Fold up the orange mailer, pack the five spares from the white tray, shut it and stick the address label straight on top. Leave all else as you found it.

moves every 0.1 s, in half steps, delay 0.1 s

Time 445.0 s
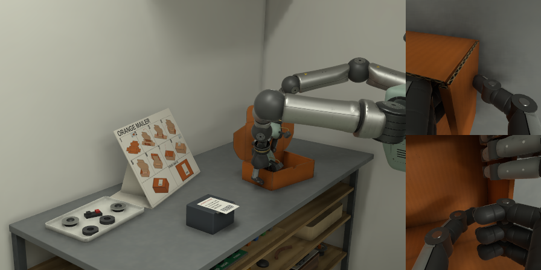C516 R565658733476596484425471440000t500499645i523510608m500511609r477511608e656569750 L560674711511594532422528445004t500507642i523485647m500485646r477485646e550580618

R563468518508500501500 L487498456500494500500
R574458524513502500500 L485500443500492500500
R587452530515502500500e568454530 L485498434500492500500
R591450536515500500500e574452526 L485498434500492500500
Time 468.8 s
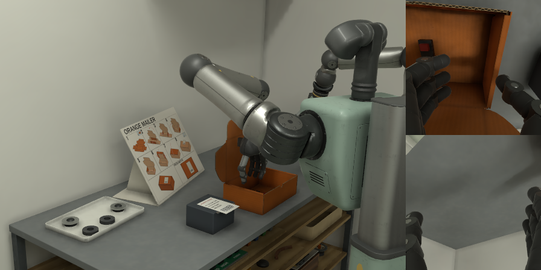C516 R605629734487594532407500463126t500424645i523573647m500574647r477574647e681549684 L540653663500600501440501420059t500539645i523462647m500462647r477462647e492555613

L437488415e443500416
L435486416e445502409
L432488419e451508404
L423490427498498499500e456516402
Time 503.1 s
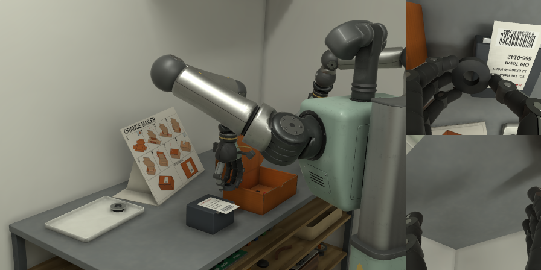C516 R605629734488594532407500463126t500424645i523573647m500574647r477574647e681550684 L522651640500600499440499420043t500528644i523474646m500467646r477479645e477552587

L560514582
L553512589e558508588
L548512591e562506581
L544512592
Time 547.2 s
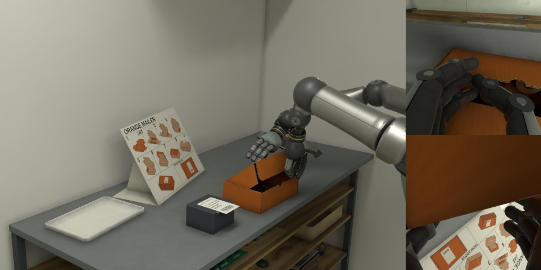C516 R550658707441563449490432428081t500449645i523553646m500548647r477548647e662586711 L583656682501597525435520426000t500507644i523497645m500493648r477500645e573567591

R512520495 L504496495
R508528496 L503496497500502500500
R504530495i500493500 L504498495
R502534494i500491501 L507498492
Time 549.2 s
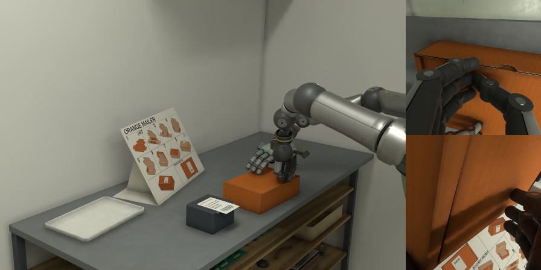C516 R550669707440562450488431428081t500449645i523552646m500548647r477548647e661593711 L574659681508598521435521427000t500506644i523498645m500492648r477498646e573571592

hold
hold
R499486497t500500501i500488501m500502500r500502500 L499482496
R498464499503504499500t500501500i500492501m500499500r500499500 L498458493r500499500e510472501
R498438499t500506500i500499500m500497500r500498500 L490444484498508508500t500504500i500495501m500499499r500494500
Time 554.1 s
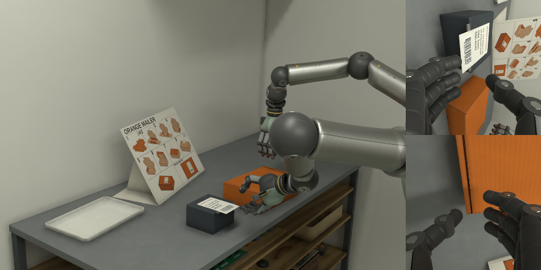C516 R566648712498600498433497425026t500477645i523521647m500521646r477521646e639559694 L534650609440550562465413536029t500524645i523478646m500477646r477478647e545571500

L491528503513500513500t500498500i500502500m500502500r500501500e492578498
L491528503513500513500t500498500i500501500m500501500r500502500e489572513
L488528505513500513500t500501501i500499501m500499501r500500501e491568527
L480528510512500514500t500498500i500503500m500502500r500503500e495570528
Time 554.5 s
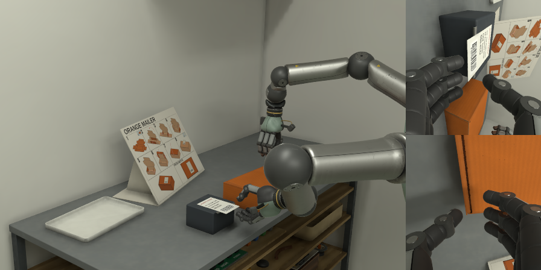C516 R566648712498600498433497425026t500477645i523521647m500521646r477521646e639559694 L531657610436539566472408528024t500521644i523479646m500479646r477480647e544588499

L474526517512500514500t500497500i500504500m500504500r500504500e498572525
L473518519511500512500i500505500e504558514
L479506519m500504500e505538504
L488500511503500503500t500496499i500502499m500501500r500503499
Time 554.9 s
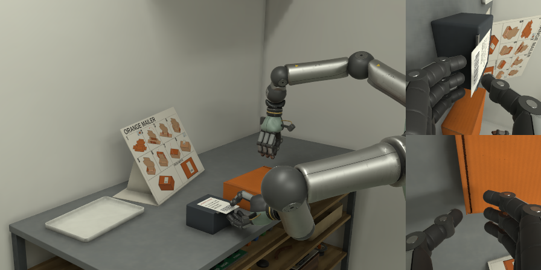C516 R566648712498600498434497425026t500477645i523521647m500521646r477521646e639559694 L525661614433529569480404520019t500519644i523483647m500482646r477483647e543602504

Lt500500501i500501500r500501500
Lt500499500
Lt500496499i500503500m500503500r500502500
Lt500498500i500502500m500502500
Lt500496500i500504500m500504500r500505500
Lt500497501i500504500m500504500
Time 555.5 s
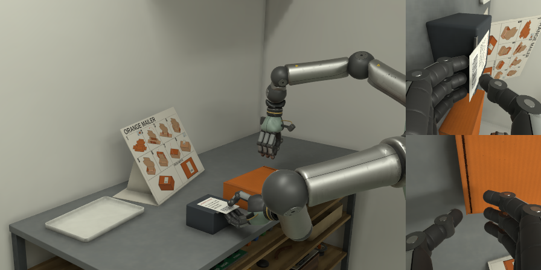C516 R566648712498600498433497425026t500477645i523521647m500521646r477521646e639559694 L524661615433527569481404520013t500516644i523486646m500484646r477486646e544604503

Lt500496500i500504500m500504500r500504500
Lt500496500i500504500m500504500r500505500
Lt500496500i500504500m500504500r500505500
Lt500496500i500505500m500504500r500505500
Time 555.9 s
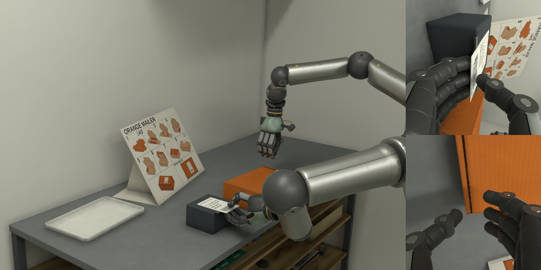C516 R566648712498600498433497425026t500477645i523521647m500521646r477521646e639559694 L524661615433527569481404520006t500512645i523490646m500488646r477491647e544604503

Lt500496500i500505500m500504500
Lt500496500m500504500
Lt500499500i500501500m500501500
Lt500494496i500502498m500503498r500503498
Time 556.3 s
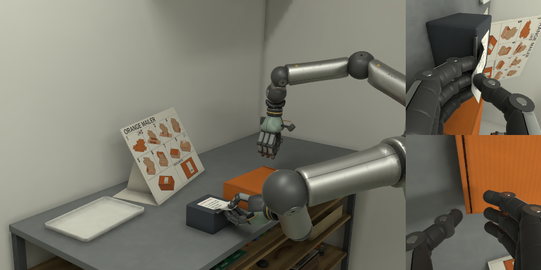C516 R566648712498600498433497425026t500477645i523521647m500521646r477521646e639559694 L524661615433527569481404520000t500508645i523495647m500492647r477495647e544604503

Lt500489494i500505497m500506497r500506497
Lt500487493i500506497m500508496r500507497
L505498497m500509496
L511492491t500490495m500511495e504506487
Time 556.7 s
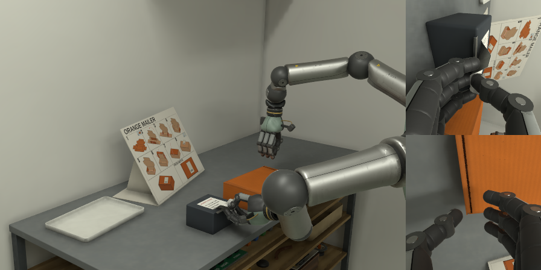C516 R566648712498600498433497425026t500477645i523521647m500521646r477521646e639559694 L523661615433527569481404520000t500505643i523499644m500491647r477500644e544604503

L521482486t500491496r500502499e512516470
L530468478499500497500m500513494e517512455
L531454474497500497500t500493497i500501500m500514494e516494451
L531446476494500494500r500501500
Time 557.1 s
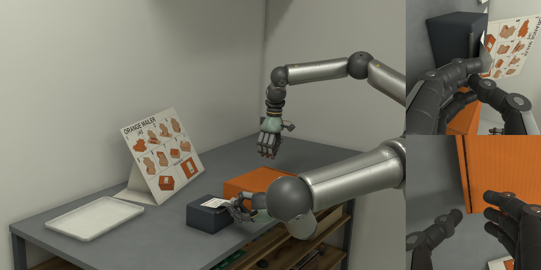C516 R566648712498600498434497425026t500477645i523521647m500521646r477521646e639559694 L527657613433528569480404520000t500502642i523502643m500490647r477503643e546606498

L530440478492500491500t500494497i500501500m500515493
L526448483492500493500i500501500r500501500
L521464486494500494500
L511480491
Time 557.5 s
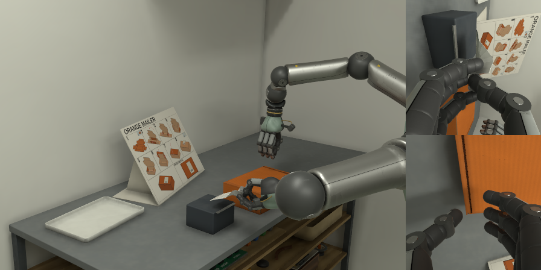C516 R566648712498600498433497425026t500477645i523521647m500521646r477521646e639559694 L533646608435535567475406525000t500502642i523502643m500490647r477503643e549598487

hold
hold
hold
Lt500494498i500501500m500516493r500501500
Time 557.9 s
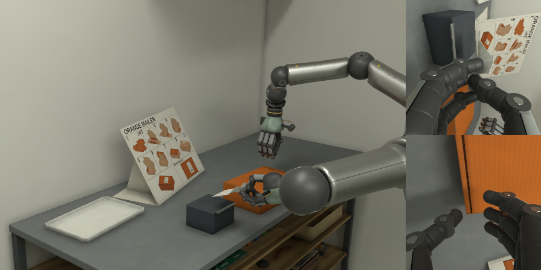C516 R566648712498600498433497425026t500477645i523521647m500521646r477521646e639559694 L534643607435537567474407526000t500502642i523503643m500490647r477504643e550595485

hold
L504500499
Lm500517492
hold
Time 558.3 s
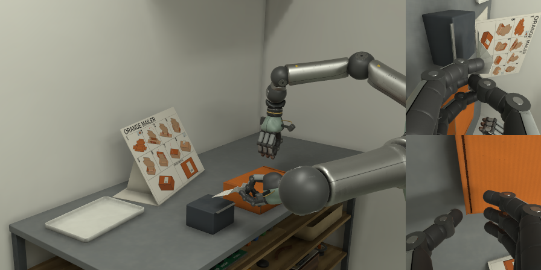C516 R566648712498600498433497425026t500477645i523521647m500521646r477521646e639559694 L534643607435537567474407527000t500502643i523503643m500490648r477504643e550595485

hold
L512500521t500496498m500515493
L523500545499502502500t500499500i500499501m500513494r500499501
L534502570t500500501i500498501r500498501e464506591
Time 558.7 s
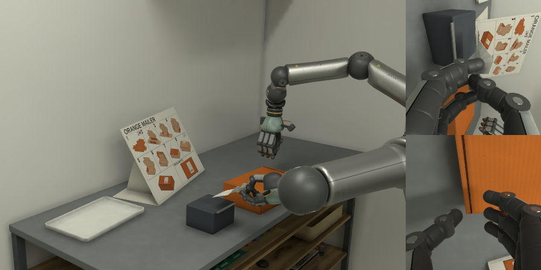C516 R566648712498600498433497425026t500477645i523521647m500521646r477521646e639559694 L535644608435537567474407526000t500502643i523504643m500490648r477504643e549596487

L541502587500502500500i500497501m500511495r500497501e466510607
L545500594502502501500t500500501m500510496r500497501e476530608
L546502593501504503500i500498501e487554599
L548502591t500500499m500508497e499566594
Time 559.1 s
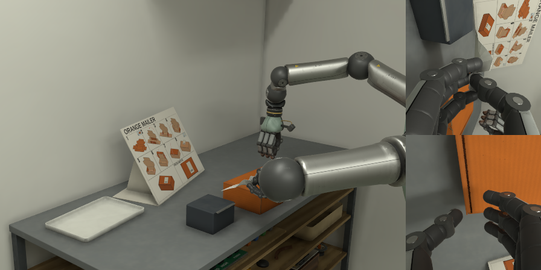C516 R566648712498600498433497425026t500477645i523521647m500521646r477521646e639559694 L543644627436537568475407527000t500504644i523501644m500491647r477502644e542599509

L546500591500502500500t500499499i500499501r500499501e506564592
L545500594500504500500t500499499r500499501e514558595
L543502594i500499500e517546596
L545502594502504501500e524538596
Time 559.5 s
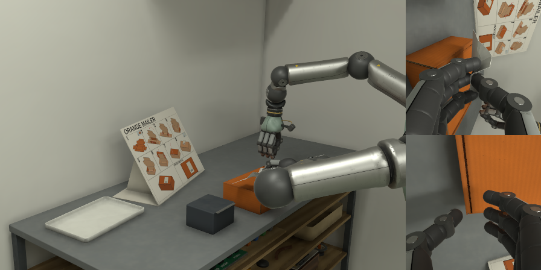C516 R566648712498600498434497425026t500477645i523521647m500521646r477521646e639559694 L553644647438537569476407528000t500506644i523500646m500492647r477501645e543612530

L545500590
L541506582500502500500
L537510573500504500500
L526524548499502497500m500506497
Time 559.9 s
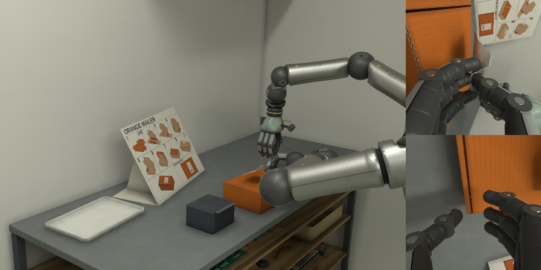C516 R566648713498600498433497425026t500477645i523521647m500521646r477521646e639559694 L562646668439537570476407528000t500506644i523499645m500492647r477500645e549619551

L514534523495502496500
L506536508493502496500
R499498491 L501528498496500494500
R488498477 L501516496
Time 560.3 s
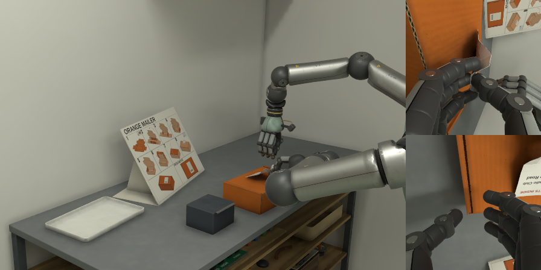C516 R566648713498600498434497425026t500477645i523521647m500521646r477521646e639559694 L566652676441540570474409531000t500506644i523499645m500492647r477500645e553623558

R477500459e471496478
R463502438e459500470
R452502421e451508463
R447506416
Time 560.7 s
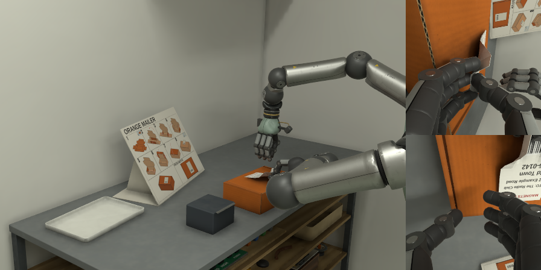C516 R561648705498600498434497425026t500477645i523521647m500521646r477521646e634558691 L566655676441542569473409532000t500506644i523499645m500492647r477500645e554624557

R451512423
R472524451
R490538478
R499536496
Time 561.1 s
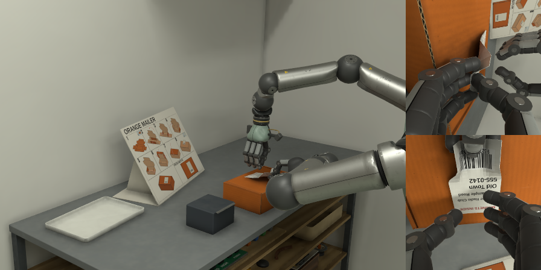C516 R551652689498600498433497425026t500477645i523521647m500521646r477521646e625561684 L565655675441542569473409532000t500506644i523499645m500492647r477500645e554625557

R503526499
R503512499
hold
hold
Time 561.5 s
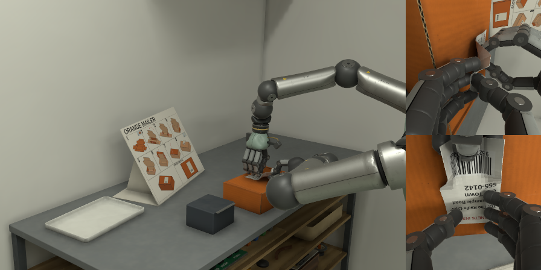C516 R551658689498600498433497425026t500477645i523521647m500521646r477521646e625565684 L566655676442542569473409532000t500506644i523499645m500492647r477500645e554625557

hold
hold
hold
R502498501 L499498497
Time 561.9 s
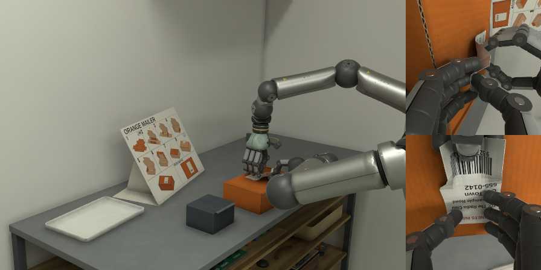C516 R551658689498600498433497425026t500477645i523521647m500521646r477521646e625565684 L566655675442542569473409532000t500506644i523499645m500492647r477500645e554625557

hold
hold
hold
R503504497
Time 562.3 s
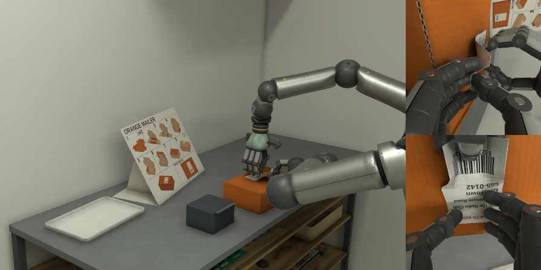C516 R550658689498600498433497425026t500477645i523521647m500521646r477521646e625565684 L565655675442542569473409532000t500506644i523499645m500492647r477500645e554625557

R503510497
R501512498
R501510498 L501496498
R503506499 L503492499
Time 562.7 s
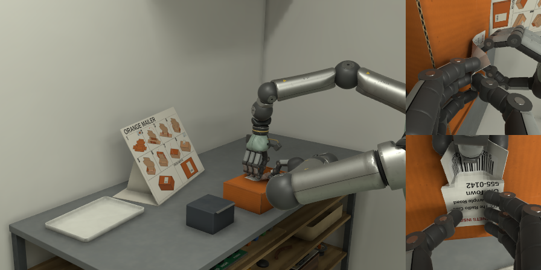C516 R551660689498600498433497425026t500477645i523521646m500521646r477521646e624566685 L565655675441542569473409532000t500506644i523499645m500491647r477500645e554625557

L503490497t500499500m500505498
R503506499 L503492497m500502499
Lt500500499m500500499
Rt500500501i500501501 Lt500501500i500499500m500500499r500499500
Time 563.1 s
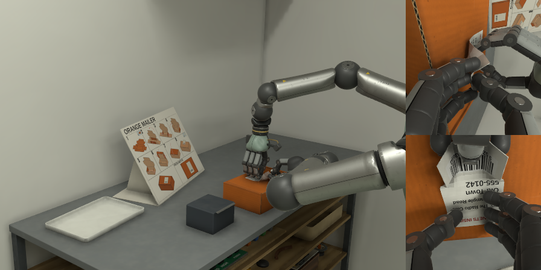C516 R551660689498600497433496426026t500477645i523521646m500521646r477521646e624566685 L565654675441542569473409532000t500507645i523499645m500490648r477500646e554625557

Li500498500m500500499r500498500
Lt500502500i500498500m500500499r500498500
R501506496500500500500i500501501 Lt500504500i500496500m500498499r500496500
Lt500507500i500491501m500495499r500491501
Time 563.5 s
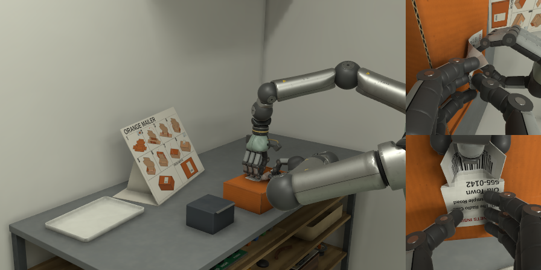C516 R551660689498600498433497426025t500478645i523521646m500521646r477521646e624566685 L565654675441542569473409532002t500507645i523498645m500487648r477499646e554625557

L501498498t500508500i500490501m500494499r500489501
Li500492501r500490501
Lm500498498
Li500497500
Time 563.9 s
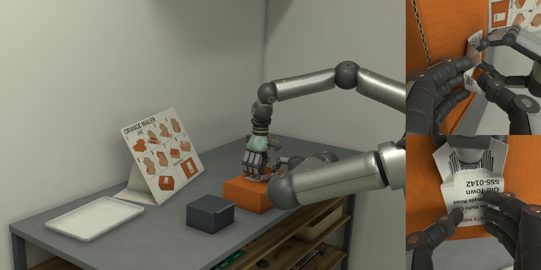C516 R551660689498600498433497426025t500478645i523521647m500521646r477521646e624566684 L565653675441542569473409532015t500514645i523488646m500481647r477489646e554625557

Rt500499501 L501498496498500499500t500502500i500497500m500499499r500497500
L505494497496500499500r500498500
L506492496495500496500
L506492494496500494500
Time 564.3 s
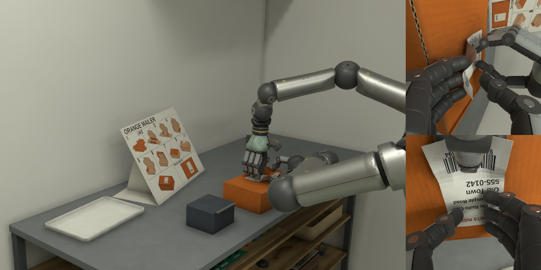C516 R551660689498600498433497426025t500478645i523521647m500521646r477521646e624566684 L565653676442543569472410533019t500517645i523485646m500479646r477484647e555627557

Rt500499500 L506494494495500496500m500502499
Ri500502501 L508496494495502496500m500503499
L509496492m500504498
Rt500499500 L509494492498500499500m500505498
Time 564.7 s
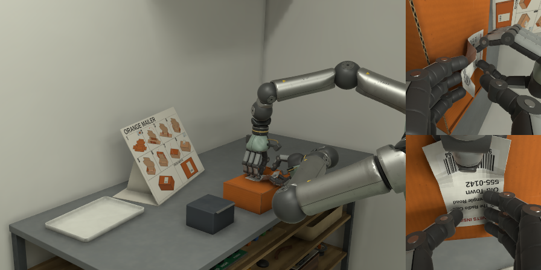C516 R551660689498600498433497426026t500477645i523520647m500521646r477521646e624566684 L566652675443547567469412536021t500517645i523484646m500478647r477484647e558634556

hold
Ri500500499 L503500497m500502500
Ri500499499 L501500496m500501501
Lm500502501
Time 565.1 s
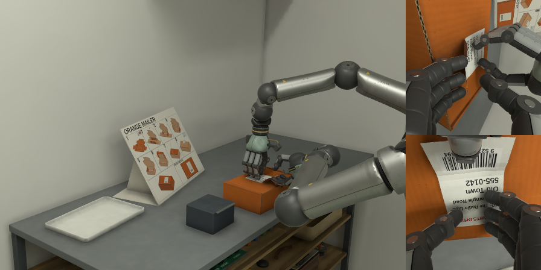C516 R551660689498600498433497426025t500478644i523522647m500521646r477521646e624566684 L567652674443548567469412537017t500517645i523484646m500482645r477484647e559636556

Rt500498501
L503500497
hold
hold
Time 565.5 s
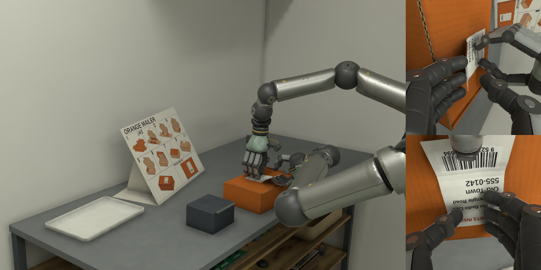C516 R551660689498600498433497426026t500478644i523521646m500521646r477521646e624566684 L567652674443548567469412537015t500517645i523484646m500484646r477484647e559636556

hold
R501498498t500498502 L510494482t500502500i500498500m500498500r500498500
R501490496 L519490462
R502482494 L511484440t500505500i500495500m500495500r500495500
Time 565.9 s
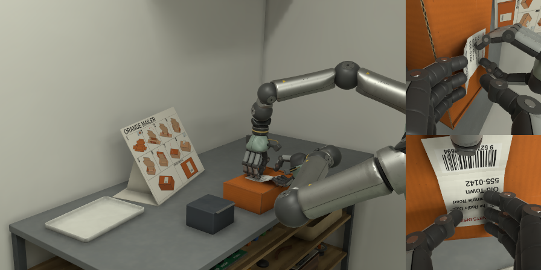C516 R551660689498600498433497426026t500477645i523521646m500521646r477521646e624566684 L568652672443548567469412537016t500518645i523484646m500484646r477484647e559636555

R507476490t500501500 L495480425t500506500i500494500m500494500r500494500
R517480480 L473478420
R528488473t500502499 L455478425501500498500t500502500i500499500m500499500r500499500
R535494469t500501499e522484516 L444478432t500503500i500497500m500497500r500497500
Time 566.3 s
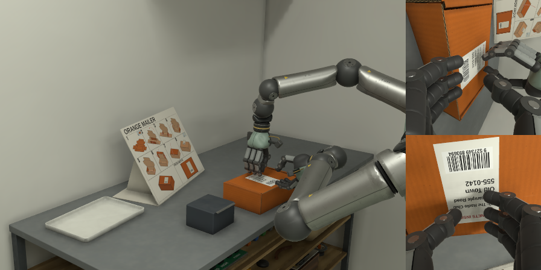C516 R552656687498600498433497426027t500476646i523521646m500521646r477521646e626564686 L566648657443548567469412537027t500523645i523478646m500478646r477478647e558641542

R538496468e524486516 L441476435500500500500t500506500i500494500m500494500r500494500
R533502471 L439472441t500508500i500492500m500492500r500492500
R526508479 L437470442t500507500
R514514490 L439470447502500501500e644586528
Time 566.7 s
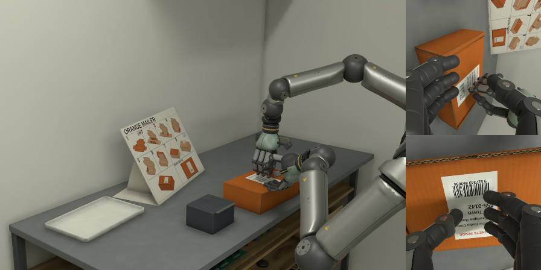C516 R559656681497600498433497426026t500477645i523521646m500521646r477521646e632561690 L553643643444549567469413537037t500528645i523473647m500473647r477473647e573658527

R508518496 L444472452e651564567
R505518497 L453476462
R503518497 L466480470
R501512498 L481486481
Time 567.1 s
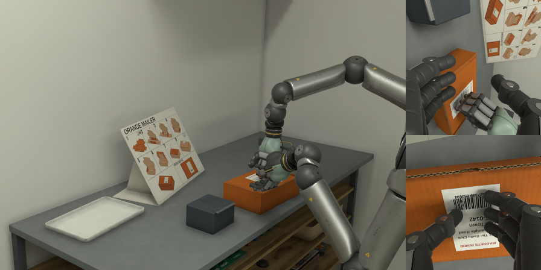C516 R561660679498600497433497426026t500477645i523521646m500521646r477521646e633563691 L540639632444549567468413537044t500532645i523470647m500470647r477470647e607673541

hold
hold
hold
hold
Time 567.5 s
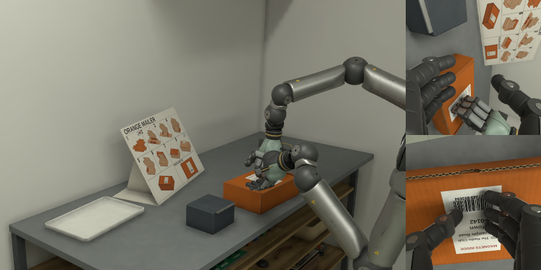C516 R561661679498600498433497426026t500477645i523521646m500521646r477521646e632563691 L538637629444548567469412537044t500532645i523470647m500470647r477470647e612672547

hold
hold
L502498501
hold
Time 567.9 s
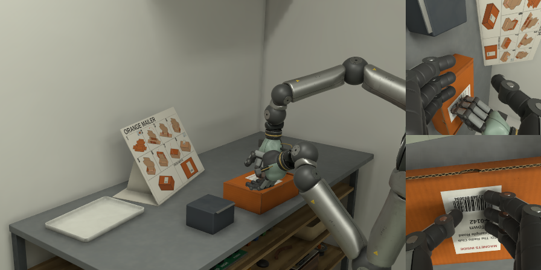C516 R561661679498600498433497426026t500477645i523521646m500521646r477521646e632563691 L538637629443548567469412537044t500532645i523470647m500470647r477470647e612672547

hold
R501482498t500499501i500502500m500502500r500502500
R506460500t500494501i500505500m500505500r500505500
R527444513499500504500t500491500i500508500m500508500r500508500
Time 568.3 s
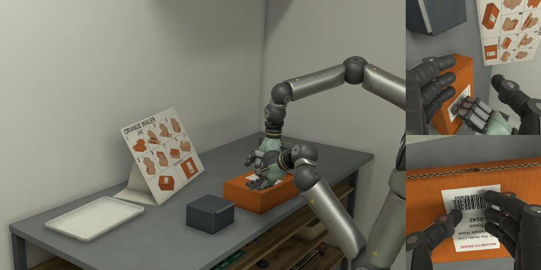C516 R561658679498600498433497426027t500477645i523522646m500522646r477522646e632563691 L538637630444548567469412537044t500532645i523470647m500470647r477470647e611673547

R552442527500500506500i500508500m500508500r500508500
R571454540499500508500i500505500
R581468547499500508500e598488548
R585474550499498510500e605494545
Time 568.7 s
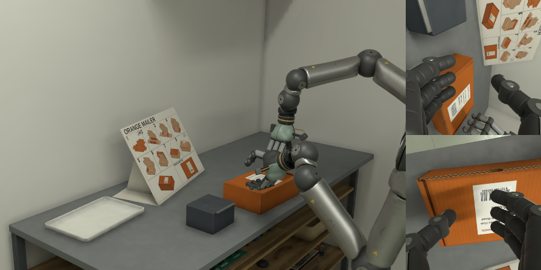C516 R573648686493600497433493426043t500469645i523530647m500530647r477530647e646557698 L538637630444548567469412537044t500532645i523470647m500470647r477470647e611672547

R587472551499498510500e609502539
R585472549499500508500e608506531
R585472549499500508500
R582474545499500508500
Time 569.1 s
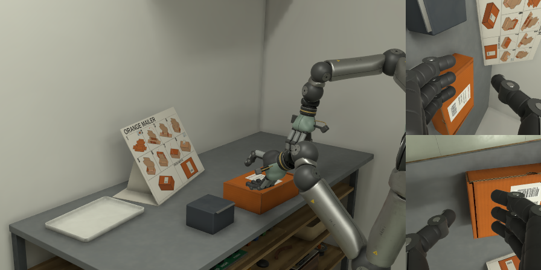C516 R592642698485599497435487425045t500468645i523530647m500530647r477531647e672557707 L538637630444548567469412537044t500532645i523470647m500470647r477470647e611672547

R575476541499500508500
R560480534500500506500
R543486522
R520492509500500500500
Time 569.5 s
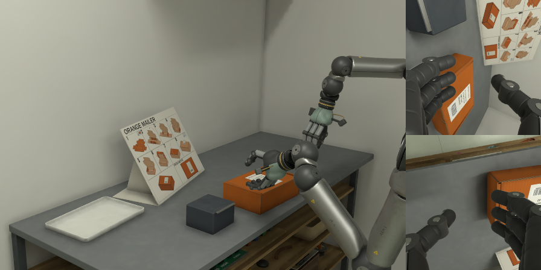C516 R606637707478598496436483425045t500468645i523530647m500530647r477531647e693563710 L538637630443548567469412537044t500532645i523470647m500470647r477470647e611673547

hold
hold
hold
hold
